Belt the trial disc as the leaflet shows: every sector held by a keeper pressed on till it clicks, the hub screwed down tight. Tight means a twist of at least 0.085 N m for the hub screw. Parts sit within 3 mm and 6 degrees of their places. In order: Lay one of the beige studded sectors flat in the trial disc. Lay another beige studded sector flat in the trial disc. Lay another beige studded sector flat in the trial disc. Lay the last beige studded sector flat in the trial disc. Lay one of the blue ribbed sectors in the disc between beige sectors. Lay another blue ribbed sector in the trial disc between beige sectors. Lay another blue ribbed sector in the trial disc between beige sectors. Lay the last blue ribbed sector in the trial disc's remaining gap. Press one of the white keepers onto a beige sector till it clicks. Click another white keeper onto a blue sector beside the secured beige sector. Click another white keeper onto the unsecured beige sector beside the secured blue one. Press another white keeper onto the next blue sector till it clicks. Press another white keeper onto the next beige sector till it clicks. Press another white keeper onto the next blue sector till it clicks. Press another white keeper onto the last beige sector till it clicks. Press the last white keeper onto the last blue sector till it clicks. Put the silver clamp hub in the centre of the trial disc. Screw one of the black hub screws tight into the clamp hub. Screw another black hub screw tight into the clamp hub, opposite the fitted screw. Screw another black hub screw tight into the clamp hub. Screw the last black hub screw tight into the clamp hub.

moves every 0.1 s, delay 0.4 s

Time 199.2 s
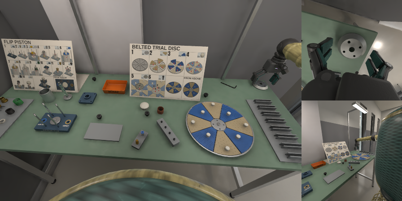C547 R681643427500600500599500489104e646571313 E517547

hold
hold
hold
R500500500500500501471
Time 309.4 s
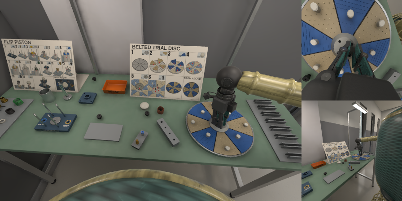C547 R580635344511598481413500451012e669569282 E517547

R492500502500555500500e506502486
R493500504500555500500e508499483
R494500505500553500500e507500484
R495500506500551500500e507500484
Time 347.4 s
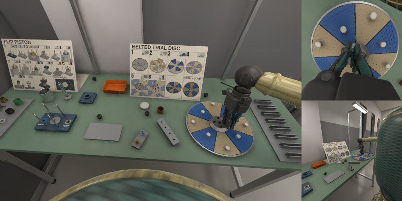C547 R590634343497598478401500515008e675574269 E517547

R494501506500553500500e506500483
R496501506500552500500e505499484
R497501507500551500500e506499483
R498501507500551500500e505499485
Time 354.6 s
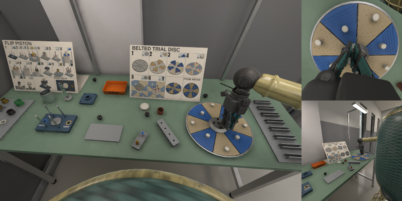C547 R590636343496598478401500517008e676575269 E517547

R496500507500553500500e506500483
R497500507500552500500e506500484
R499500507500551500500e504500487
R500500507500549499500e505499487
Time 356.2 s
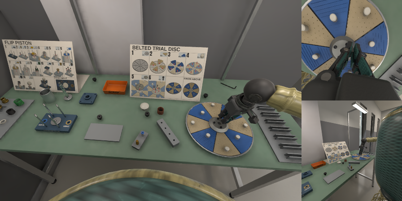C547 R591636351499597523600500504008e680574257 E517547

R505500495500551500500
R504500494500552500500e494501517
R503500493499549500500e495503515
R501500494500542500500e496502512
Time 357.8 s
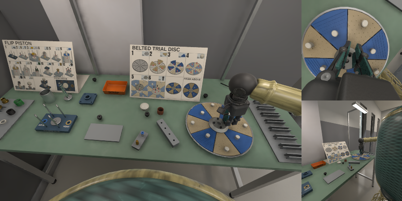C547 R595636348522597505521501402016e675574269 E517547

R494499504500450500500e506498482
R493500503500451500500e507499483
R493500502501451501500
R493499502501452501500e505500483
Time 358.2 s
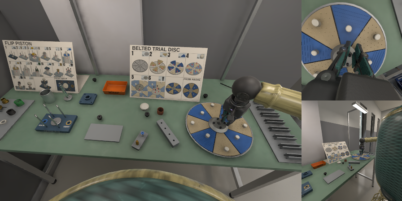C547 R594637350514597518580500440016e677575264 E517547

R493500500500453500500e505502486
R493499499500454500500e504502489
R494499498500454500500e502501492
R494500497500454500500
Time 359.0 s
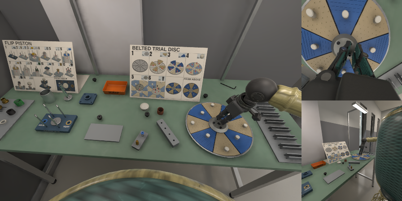C547 R588636350486597518578499562016e681575255 E517547

R498500494500453500500e497502511
R499500494500451500500e497501512
R501500493500449500500e496500514
R502500493500448500500e495500516
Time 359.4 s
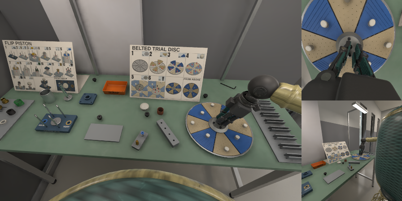C547 R587636348478597506522499598016e680575256 E517547

R503500494500447500500e495499517
R504500495500446500500e494499518
R506500496500445499500e494499518
R507500497500445499500e494500517
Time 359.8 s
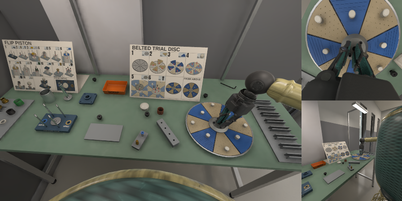C547 R588636345480597490450499586016e678575261 E517547

R507500499500446500500e494499515
R507499500500445500500e495497512
R506499501500451499500e496497510
R505500501500460499500e497498507
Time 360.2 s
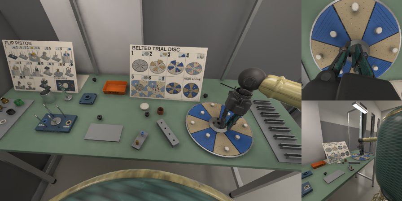C547 R591636343497598479401500513016e676575268 E517547

R502500501500475500500
R501500500500489500500
R500500500
hold
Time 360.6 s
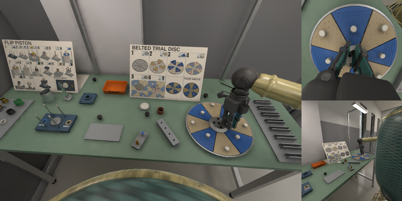C547 R593637343510598481411500454016e674575272 E517547

R499500501500500500484
R499500500500501500500
R499500500500503500500
R498500499500512500500
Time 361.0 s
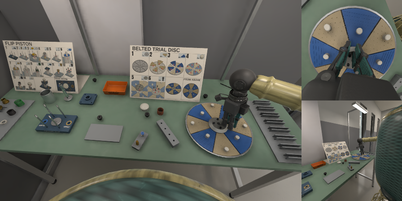C547 R593637343512598482416500445016e674575272 E517547

R496499499500525500500e501502498
R494500499500539500500e502503496
R493500499500549500500e503503492
R492500500500553499500e504503490
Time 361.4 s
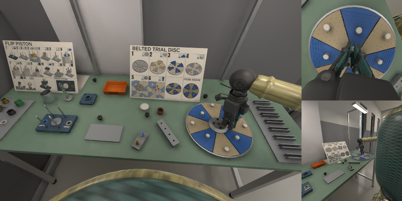C547 R593637344510598481412500452008e674575272 E517547

R492500502500555499500e506503486
R492500503500555500500e507502483
R493500505500555500500e506501484
R494500506500555500500e506500483
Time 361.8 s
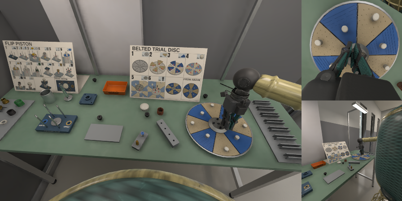C547 R590637343496598478401500516008e676576269 E517547

R496500507500553500500e505500484
R497500507500552500500e505500484
R499500507500550500500e504500486
R500500507500549500500e504498487
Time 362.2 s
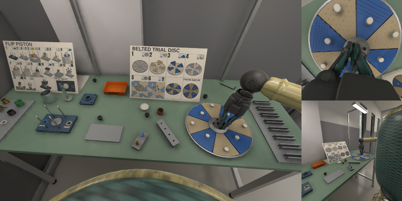C547 R588637345481598488444500583008e678576262 E517547

R501500507500547500500e503498489
R502500506500546500500e501499493
R503500506500546500500e501498497
R504500505500546500500e501499499
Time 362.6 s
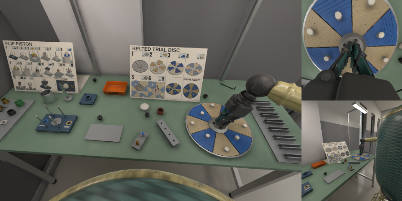C547 R587637348478597504516499599008e680576256 E517547

R505500504500546500500e500499501
R506500503499546500500e499500505
R506500502499546500500e498499508
R506500501500546500500e497499510
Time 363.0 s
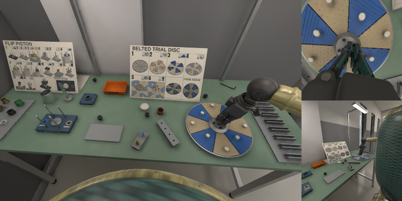C547 R588637350485597518575499566008e681575254 E517547

R506500500500547500500e497500512
R506500499500548500500e496500514
R506500497500549500500e496500515
R506500496500549500500e494501516
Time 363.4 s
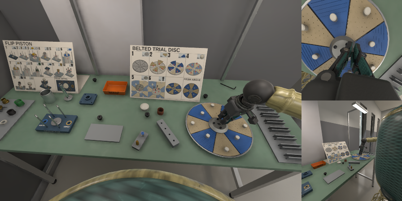C547 R591637351499597523600500504008e680575257 E517547

R505500495500551500500e494502517
R504500494500552500500e494502517
R503500494500549500500e494504515
R501500494500542500500e495504512
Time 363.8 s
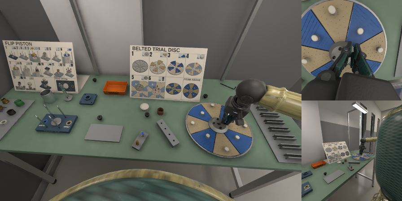C547 R594637350514597518578500437008e678575263 E517547

R500500496500530500500
R500500498500515500500
hold
hold
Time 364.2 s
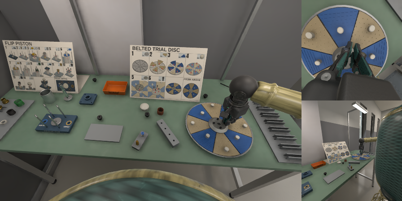C547 R595637348522597505518500402008e675577269 E517547

R500499500500498500514
R499498501500495500508
R499498502500484500500
R498500504500471500500e504499493
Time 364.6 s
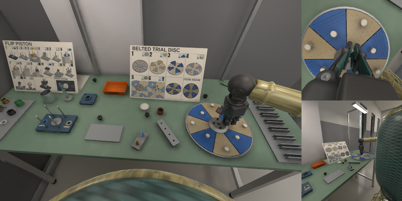C547 R595637347522597501505500400008e675576270 E517547

R498500505500460500500e505500489
R497500506500452500500e506499486
R495500505500449500500e507498483
R494500504500449501500e507500481
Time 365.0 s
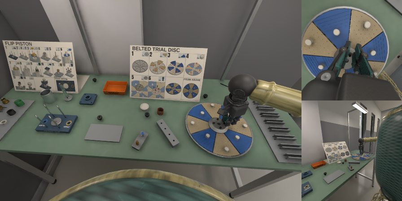C547 R595637348522597507528500404016e676575269 E517547

R493500503500450501500e506501482
R493500502501451500500e506500483
R493500501501452500500e505500485
R493500500500453500500e505500487
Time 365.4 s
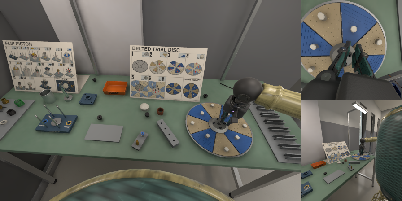C547 R593637351510597520589500455016e678575262 E517547

R493500499500454501500e503500490
R494500498500454501500e502502492
R495500497500454500500e502501495
R495500495500454500500e500501499
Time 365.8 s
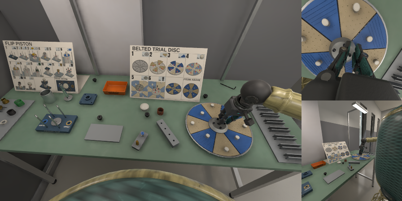C547 R590637351497597523599499515016e680575256 E517547

R495499495500454500500e500502501
R496500495500454500500e499500505
R497500494500454500500e498500507
R498500494500453500500e497502510
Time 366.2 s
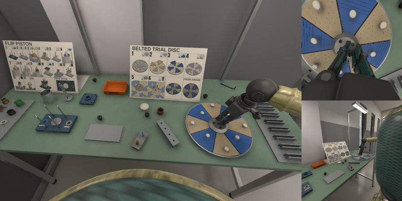C547 R588637349482597514560500580016e681575254 E517547

R499500493500452500500e497501511
R501500494500450500500e495500515
R502499494500448500500e495499516
R503500494500446500500e495500516
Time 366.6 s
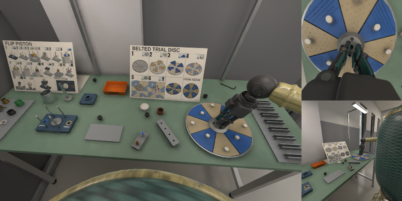C547 R587637347478597501504499600016e680576257 E517547

R505500494500446500500e493500518
R506500495500445500500e494499516
R506499497500445500500e493498517
R507499499500444499500e494497516
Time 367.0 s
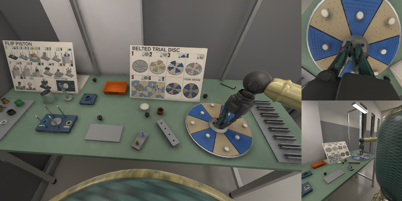C547 R588637344484598484426499568016e678576263 E517547

R507500501500444499500e494498515
R506500501500451499500e496498510
R505500501500460500500e497498506
R502500501500475500500e499499503
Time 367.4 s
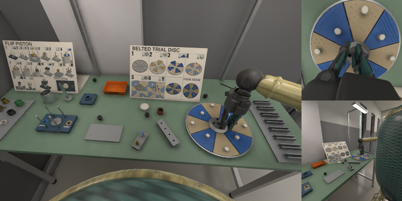C547 R591637343501598478400500492016e675575269 E517547

hold
hold
R500500500
R500500500500500500484
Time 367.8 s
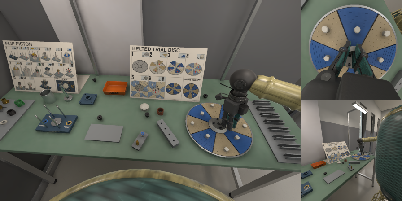C547 R593638344511598482415500447016e674575272 E517547

R500500500500501500500
R499500500500503500500
R498500499500514500500
R496500499500527500500e501502498
R494500499500540500500e502503496
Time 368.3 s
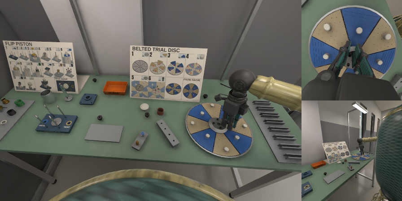C547 R593638344512598482416500446010e674575272 E517547

R493500499500551500500e504502491
R492500501500556500500e505502488
R492500502500556499500e506502486
R493500504500556499500e506504484
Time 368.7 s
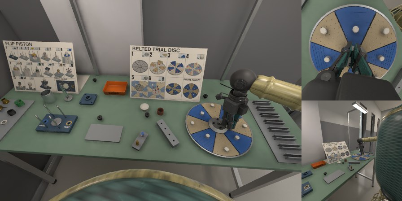C547 R592637343504598479402500480008e675575271 E517547

R494500505500555500500e506503483
R495500506500554500500e506501483
R496500507500552500500e505498485
R498500507500550500500
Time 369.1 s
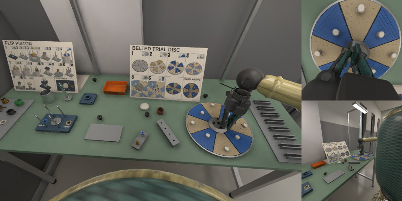C547 R589637344487598482418500558008e677576265 E517547

R499500507500549500500
R500500507500549500500e504501489
R501500507500548500500e503503491
R502500506500547500500e502501494
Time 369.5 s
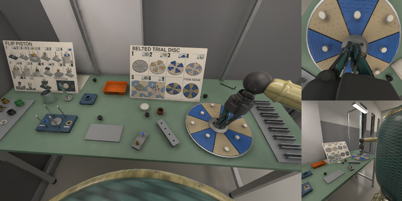C547 R587637346478597496482500598008e679575259 E517547

R503500506500546500500e502499496
R504500505500546500500e501499499
R505500504500545500500e500499502
R506500503500546500500e500499504
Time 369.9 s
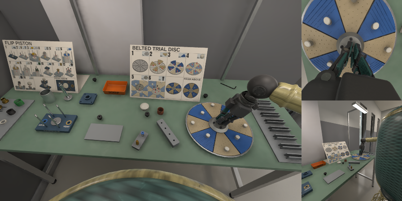C547 R587637349480597510543499590008e680575255 E517547

R506500502500546500500e498500508
R506500501499546500500e498500511
R507500500499547500500e497500513
R506500499500548500500e496500515
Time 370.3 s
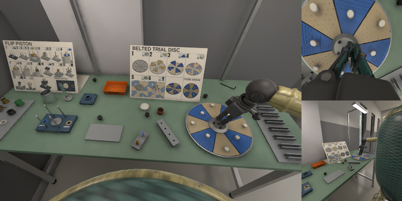C547 R589637351490597521590500544008e680575255 E517547

R506500497500549500500e495500515
R506500496500549500500e495500516
R505500495500551500500e494501517
R504500494500552500500e494504516
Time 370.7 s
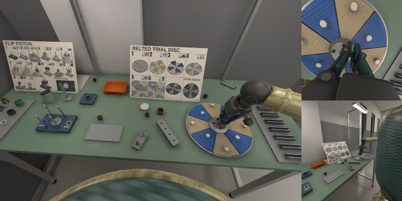C547 R593637351508597522594500467008e679575260 E517547

R503500494500548500500e494502515
R501500494500541500500e496501511
R501500496500529500500
R500500498
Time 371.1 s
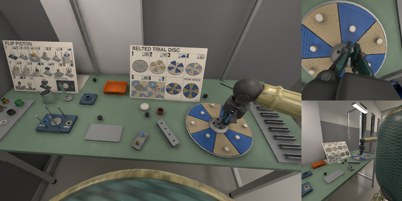C547 R595637349519597513555500416008e676576267 E517547

R500500499500503499500
R500500500
R500500500500500500500
R500500500500499500514
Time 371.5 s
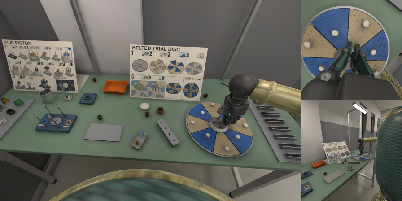C547 R595637347522598501505500400008e675575270 E517547

R500499500500498500508
R499498501500490500500
R499499503500478500500
R498500505500465500500
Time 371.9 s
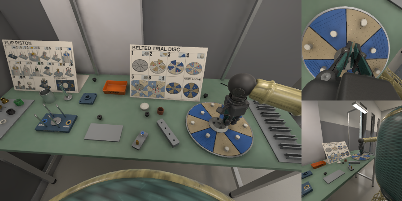C547 R595637347522597501505500400008e675575270 E517547

R497500506500454500500e506503487
R495499506501450500500e507504483
R494500505501449501500e507502482
R494500504500450500500e506500483
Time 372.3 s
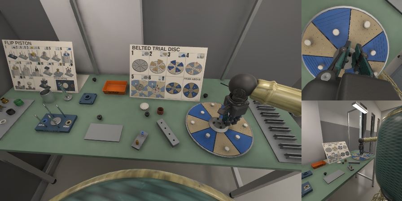C547 R595636348522597506527500404016e676573268 E517547

R493500503500451500500e507500483
R493500501500451500500e505500485
R493500500500452501500e505500486
R494500499500454501500e504501487
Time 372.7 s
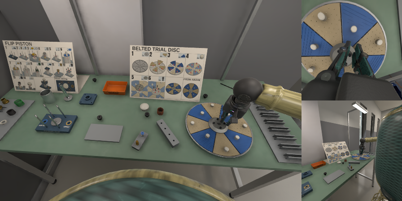C547 R593637351512597519585500447016e678575262 E517547

R494500499500454500500e504501490
R493500498500454500500e502501495
R494499497500454500500e502500497
R495499495500454500500e501501499
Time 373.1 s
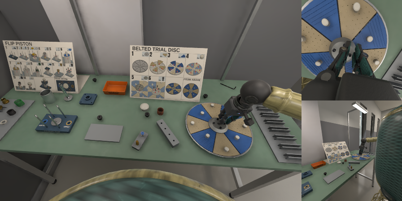C547 R590637351497597522599500515016e680575256 E517547

R496500494500454501500e500501501
R497500494500454501500e499501504
R498500494500453500500e498500508
R498500494500452500500e497502511
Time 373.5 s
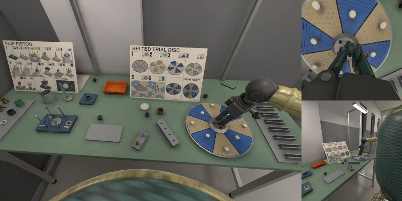C547 R588637350484597515567499574016e680575255 E517547

R500500494500451500500e497501512
R501500493500449500500e496501514
R503500493500447500500e495499516
R504500495500446500500e493499519
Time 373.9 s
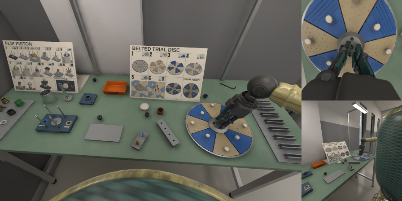C547 R587637347478597501504500600016e680576257 E517547

R505499496500446500500e494499517
R506500496500445499500e494498517
R507500497500444499500e494497517
R507500499500444500500e495498514
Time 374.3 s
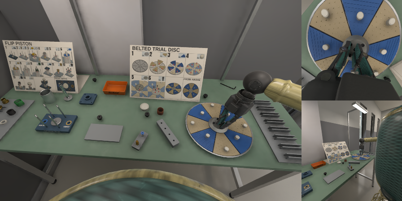C547 R588637344483597486434499575016e677576264 E517547

R506500501500447500500e495499512
R506500502500455499500e497498508
R504500502500468499500e499498504
R501500501500483500500
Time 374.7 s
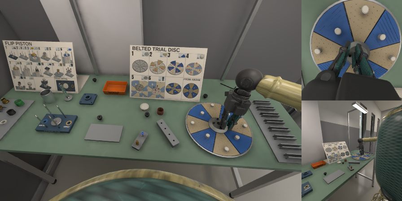C547 R591638343499598478400500503016e675575270 E517547

hold
hold
R500499500500502500484
R499499500500505500500
